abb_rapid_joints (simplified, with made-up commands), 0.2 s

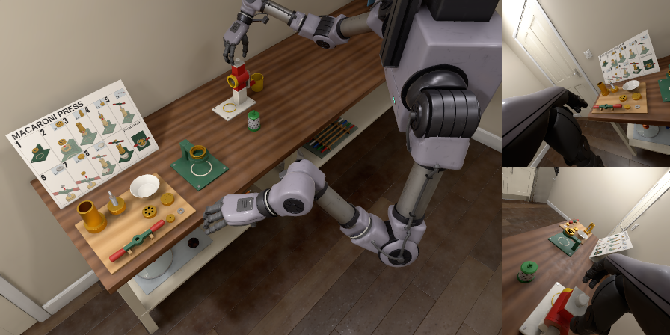R joints 34 43 74 70 -91 -57, 550 -496 1053, 2 1 -100, 62 78 2, 60, tips 15 9 124, 24 84 126, 5 84 126, -11 40 66, -27 38 59. L joints -2 16 135 12 -78 14, 471 297 1083, 28 -8 -96, -96 -2 -28, 96, tips 15 12 123, 26 -105 124, 5 -106 125, -16 -106 122, -40 -102 103. Torso joints 641. Base. Camera 350 791 1854, 8 -65 -75, -100 -9 -3
T_ROB_R: MoveAbsJ [33.7,42.7,73.6,70.5,-91.1,-56.9], v10, fine, tool0;
T_ROB_R: g_MoveTo 59.6;
T_ROB_R: Set_thumb [14.8,9.4,124.5];
T_ROB_R: Set_index [23.9,84.0,125.5];
T_ROB_R: Set_middle [5.0,83.9,125.7];
T_ROB_R: Set_ring [-11.3,40.3,65.8];
T_ROB_R: Set_little [-27.1,38.0,59.1];
T_ROB_L: MoveAbsJ [-1.8,15.7,134.5,11.9,-77.9,14.4], v10, fine, tool0;
T_ROB_L: g_MoveTo 96.0;
T_ROB_L: Set_thumb [15.0,12.0,123.1];
T_ROB_L: Set_index [25.9,-105.4,124.4];
T_ROB_L: Set_middle [5.0,-106.2,125.3];
T_ROB_L: Set_ring [-16.1,-106.4,121.7];
T_ROB_L: Set_little [-39.7,-102.0,103.2];
Set_torso [641.4];
Set_base [0.0,0.0,0.0];

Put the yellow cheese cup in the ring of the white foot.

T_ROB_R: MoveAbsJ [35.4,46.4,71.6,73.9,-91.5,-53.4], v200, fine, tool0;
T_ROB_R: g_MoveTo 74.1;
T_ROB_R: Set_thumb [14.8,1.4,124.5];
T_ROB_R: Set_index [24.9,92.0,125.6];
T_ROB_R: Set_middle [5.0,92.9,125.7];
T_ROB_R: Set_ring [-11.5,40.3,65.9];
T_ROB_R: Set_little [-27.4,37.9,59.2];
Set_base [-0.1,-0.2,0.0];
